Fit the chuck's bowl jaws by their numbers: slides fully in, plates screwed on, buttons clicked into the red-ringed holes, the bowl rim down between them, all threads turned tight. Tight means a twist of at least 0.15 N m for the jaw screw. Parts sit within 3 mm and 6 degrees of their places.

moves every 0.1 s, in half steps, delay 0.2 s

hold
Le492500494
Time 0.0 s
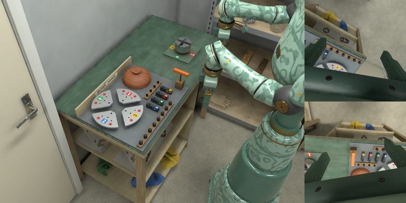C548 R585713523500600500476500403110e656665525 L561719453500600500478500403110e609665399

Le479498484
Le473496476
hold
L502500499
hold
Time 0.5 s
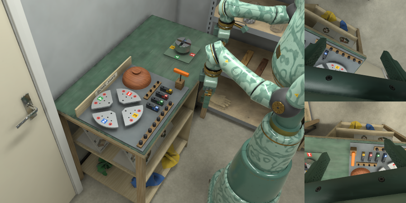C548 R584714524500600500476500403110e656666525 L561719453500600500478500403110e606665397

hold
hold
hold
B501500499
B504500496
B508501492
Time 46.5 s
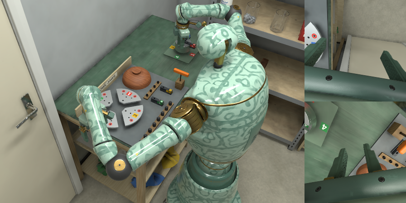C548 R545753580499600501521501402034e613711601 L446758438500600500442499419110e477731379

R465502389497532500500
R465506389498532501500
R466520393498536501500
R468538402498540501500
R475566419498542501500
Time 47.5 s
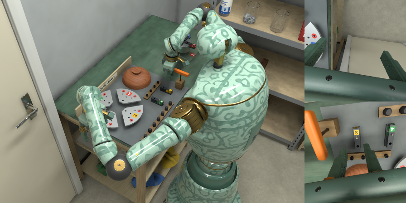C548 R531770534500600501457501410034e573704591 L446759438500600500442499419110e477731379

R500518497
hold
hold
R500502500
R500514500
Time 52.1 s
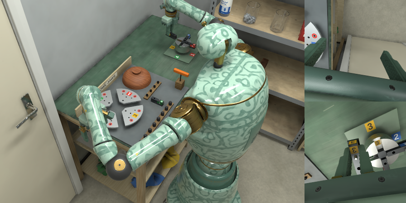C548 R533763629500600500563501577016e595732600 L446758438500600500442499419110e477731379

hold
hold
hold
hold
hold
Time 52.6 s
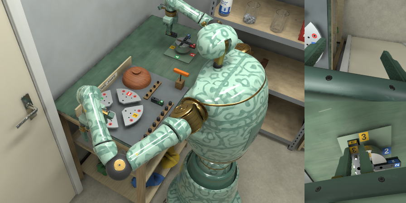C548 R534767634499600500551500586016e593733599 L446758438500600500442499419110e477731379

hold
R501502504
R500510513
R499522527
R497532534
R500538528
R501540517
R502532509
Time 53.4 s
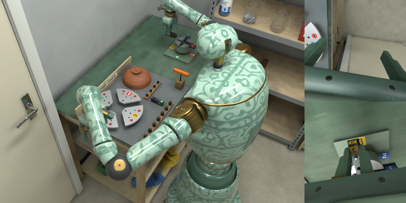C548 R533771639499600499551501586016e590735598 L446758438500600500442499419110e477731379

R501522502
R502510499
hold
hold
hold
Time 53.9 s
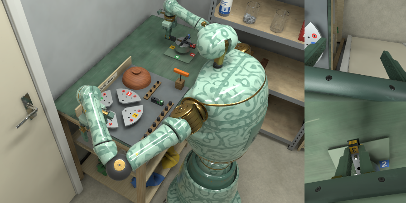C548 R533779642499600500551500586016e589738597 L446759438500600500442499419110e477731379

R503496497
R507496496
R511498494
R512498493
R512498493
R512496493
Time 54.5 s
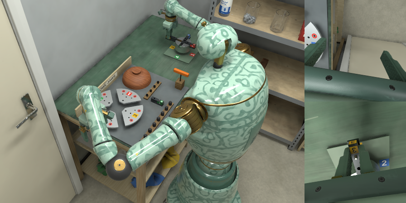C548 R535779641499600500551500586016e591739598 L446758438500600500442499419110e477731379

R511496491
R512498493
R511498494
R511498494
R512498493
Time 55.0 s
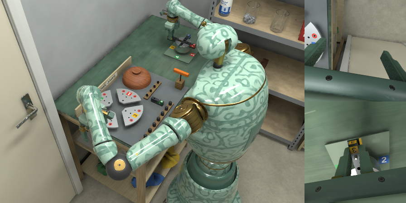C548 R538779639499600500551500586016e595740598 L446758438500600500442499419110e477731379

R512498493
R511496491
R509496492
R511498494
R512498493
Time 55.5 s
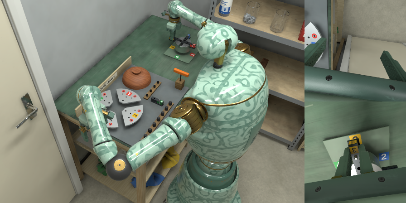C548 R540779638499600500551500586016e599741599 L446758438500600500442499419110e477731379

R512498493
R512498493
R509498492
R509498492
hold
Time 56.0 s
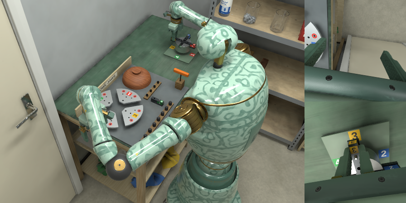C548 R542779636499600500551500586016e603741599 L446759438500600500442499419110e477731379

R503496497
hold
hold
hold
hold
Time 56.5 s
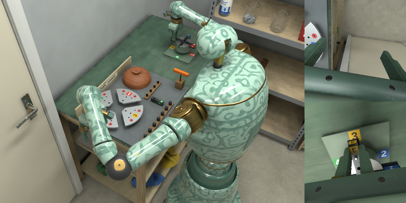C548 R542779636499600500551500586016e603741599 L446759438500600500442499419110e477731379

hold
R502496499500500500500
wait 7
R502498499500500500515
hold
hold
hold
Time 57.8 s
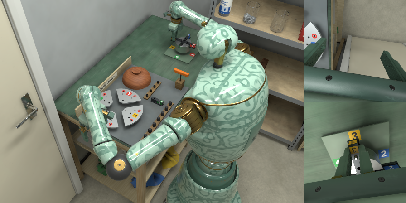C548 R542779636499600501551500586016e603741599 L446758438500600500442499419110e477731379

R500498500
R502488499
R502474496
R501448494
R498432488499500498500
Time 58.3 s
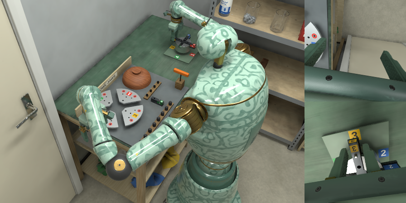C548 R542776636498600501551500586031e603740600 L446759438500600500442499419110e477731379

R490442454
R484470415
R479490393
R479498390
R478500388
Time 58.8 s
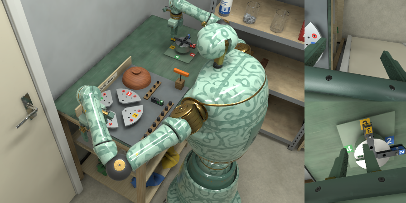C548 R540766624499600501551500586031e605734601 L446759438500600500442499419110e477731379

R478500388498500501503
R478500388
R478500388
R478500388499500498500
R478500388
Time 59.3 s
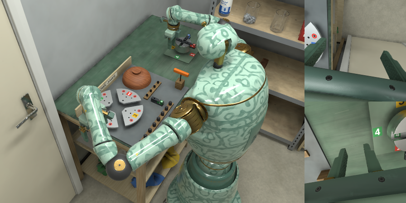C548 R535766596499600501551500586034e605732601 L446758438500600500442499419110e477731379

R478500388
R477502390
R477506390e433502485
R477510390
R478518391
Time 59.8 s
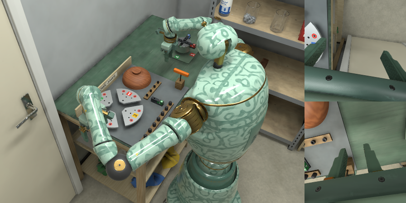C548 R529766565500600501551499586034e589729599 L446758438500600500442499419110e477731379

R479520393
R479526393
R480530394
R479532396e424524449
R479532398
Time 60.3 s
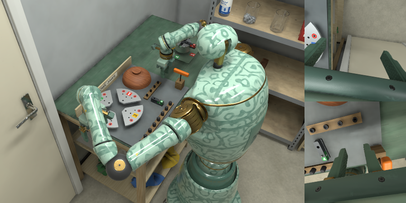C548 R524772540500600501551499586034e573730593 L446758438500600499442499419110e477731379

R481532404
R485528416
R489520439
R492512462
R498504481
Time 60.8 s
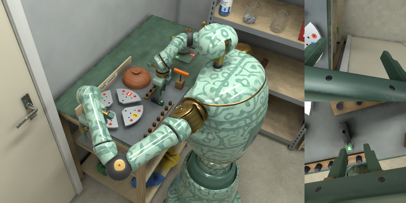C548 R519780514500600500551499586034e554735576 L446759438500600500442499419110e477731379

hold
hold
R500500500
R500502500
R501512502
R500526503
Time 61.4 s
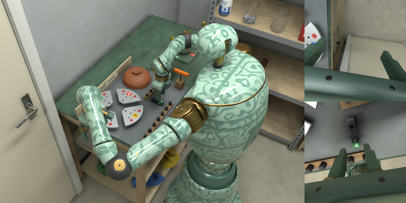C548 R518781512500600500551500586034e552736575 L446758438500600500442499419110e477731379

R500542503e509544495
R500550503e512552493
R500546503
R500534500500500500500
R500518500
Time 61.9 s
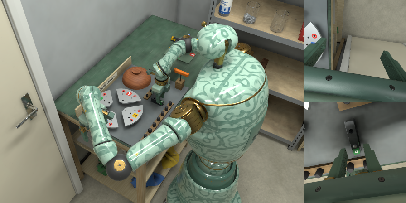C548 R518789513500600500551500586034e554744574 L446759438500600500442499419110e477731379

hold
hold
R502498499500500500466
hold
hold
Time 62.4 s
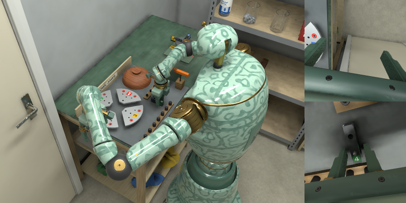C548 R518793513500600500551500586031e555748574 L446758438500600500442499419110e477731379

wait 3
R500486500
R501468502500502500500
R502440506500506500500
R506414511500512500500
R508398522500522500500
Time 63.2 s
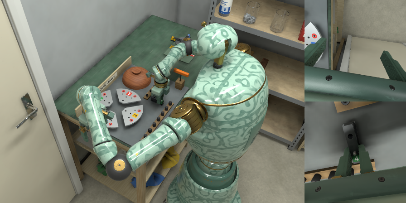C548 R518791513501600500552500586016e555745574 L446759438500600500442499419110e477731379

R514394535500534500500e514402530
R521398550500542500500e533408540
R526408567501546502500
R532430583500548500500
R537450596500548500500
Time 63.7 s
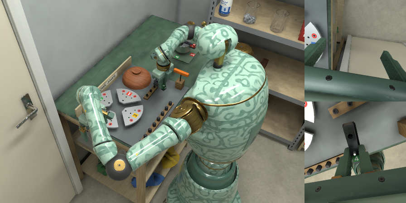C548 R520767520500600500570500572016e557723581 L446759438500600500442500419110e477731379

R542474605502546499500
R543488609502542499500
R543496609500542500500
R542498611500542500500
R543500609502542499500
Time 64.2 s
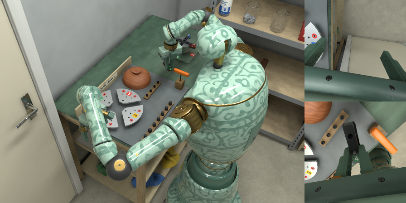C548 R530756545500600500592500539016e580712595 L446758438500600500442500419110e477732379

R543502609502540499500
R543506609503540500500
R542510611501542502500
R543516609500542500500
R543520609502542499500
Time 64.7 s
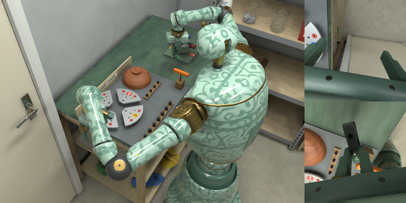C548 R540756573499600500600501503016e605714602 L446758438500600500442500419110e477732379

R542524608503542500500
R542526605501540502500
R540526599500538500500
R537524589502534499500
R525518565502526499500
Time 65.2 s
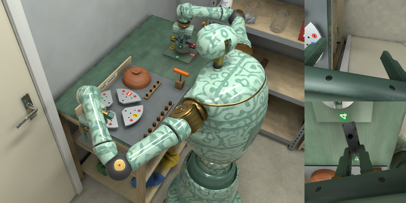C548 R550762600499600500594501467016e622719601 L446758438500600500442500419110e477732379

R516510541503516500500
R508504519503508500500
hold
hold
hold
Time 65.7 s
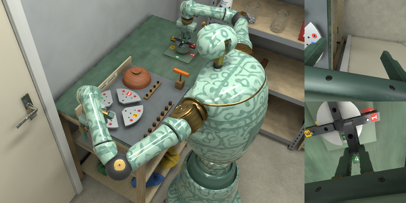C548 R556767615499600500586501449016e627721600 L446758438500600500442499419110e477731379

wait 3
R491502492
R479508484
R461516468
R446524456
R446534459
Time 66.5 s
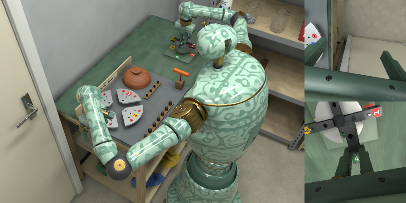C548 R553768613499600501586501448016e625721601 L446758438500600500442499419110e477731379

R459538469499500498500
R479536484
R495530494
R502516499
hold
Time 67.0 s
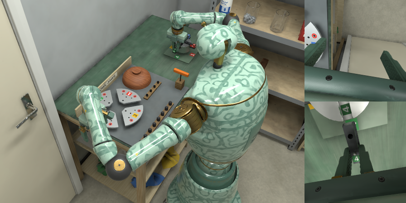C548 R543777605500600500586500449016e615724602 L446759438500600500442499419110e477732379

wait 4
R503498500
hold
hold
hold
R501496502
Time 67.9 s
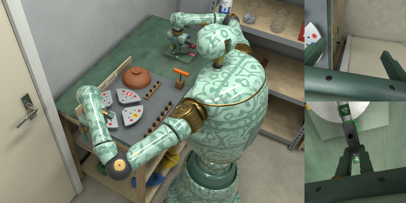C548 R543779606500600500586500449016e615725602 L446758438500600500442499419110e477732379

R505496506
R508496509
R508498509
R508498509
R508498509
R508498509
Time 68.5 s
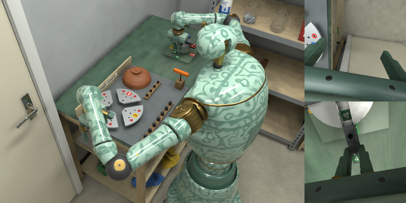C548 R544779608500600500586500449016e616725602 L446758438500600500442499419110e477732379

R506496511
R506496511
R508498509
R508498509
R508498509
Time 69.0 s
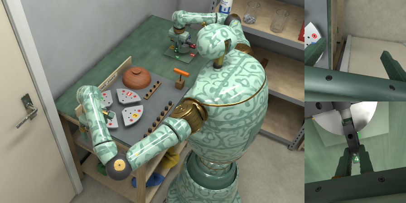C548 R546779610500600500586500449016e617725602 L446759438500600500442499419110e477732379

R508496509
R508496509
R506498511
R506498511
R508498509
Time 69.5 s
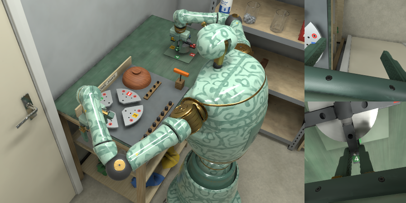C548 R547779613500600500586500449016e619725602 L446759438500600500442499419110e477732379

R508496509
R508496509
hold
hold
hold
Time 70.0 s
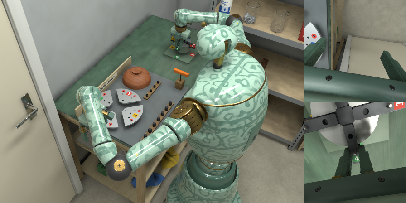C548 R548779614499600499586500449016e619725602 L446759438500600500442500419110e477732379

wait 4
R503498500500500500500
hold
hold
hold
R502498499
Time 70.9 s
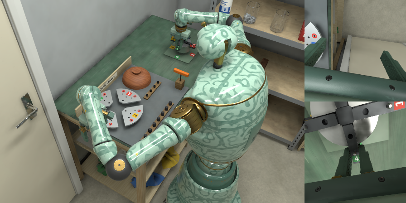C548 R548779614499600498586500449016e620725602 L446759438500600500442499419110e477731379

hold
hold
hold
R502498499500500500515
hold
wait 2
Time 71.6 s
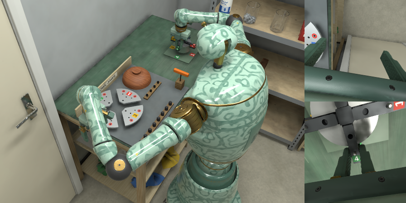C548 R548779614499600499586500449030e620725602 L446759438500600500442499419110e477731379

R500498500
R502488506503500500500
R505472509
R505450506502500499500
R503436503
R500442500
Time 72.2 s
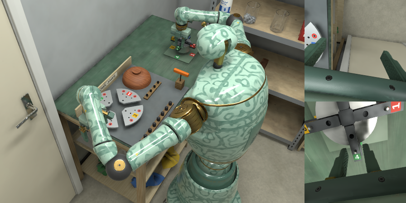C548 R549773616499600500586500449031e620723602 L446758438500600500442499419110e477732379

R500460500
R502480499
hold
hold
hold
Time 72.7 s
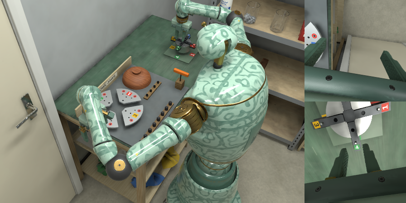C548 R549764615500600500586500449031e619720602 L446758438500600500442499419110e477732379

hold
B500501501
B501506511
B502516528
B503526546
B503533557
B503534559
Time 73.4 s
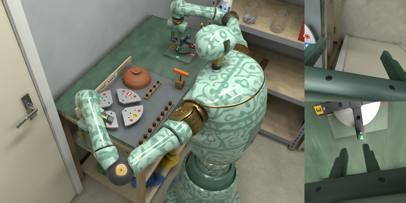C548 R539765611500600500588500453031e612720600 L445758428499600499446499416110e478732373

R503498500 B503530551
B503521536
B501509517
hold
hold
